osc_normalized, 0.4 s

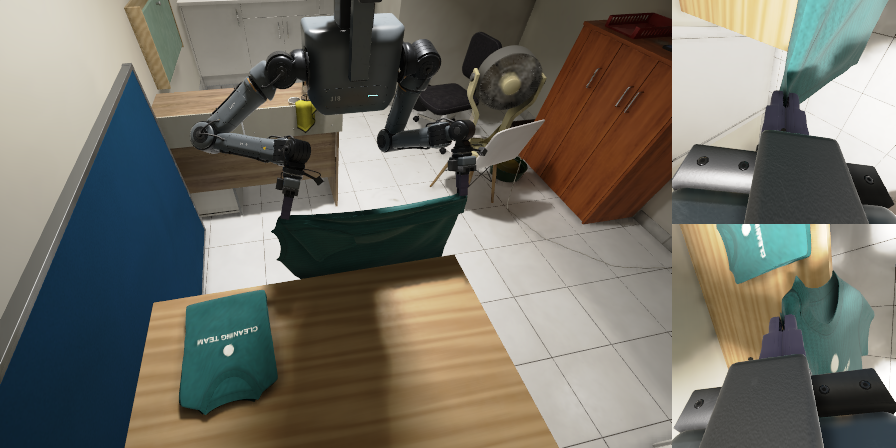R 404 -295 1074, 55 -31 -78, -82 -1 -57, 4. L 402 323 1073, 57 0 -82, -82 -1 -57, 4. Base. Camera 1142 -273 1838, -65 13 -75, 18 98 1

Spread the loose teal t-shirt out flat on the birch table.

[0.004, 0.000, -0.224, 0.000, 0.000, 0.000, 1.00, 0.000, -0.002, -0.224, 0.000, 0.000, 0.000, 0.96, 0.000, 0.000, 0.000]
